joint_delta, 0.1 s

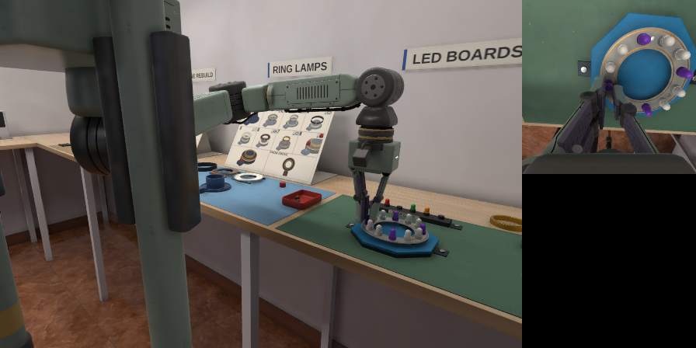R joints -5 98 82 116 80 93 87, 480 -351 871, 0 0 -100, -33 -94 0, 9. Torso joints 618. Base. Camera -129 -317 1096, 92 30 -25, 31 -95 0

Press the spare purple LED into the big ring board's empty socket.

R500500499498497502501515 B500500500
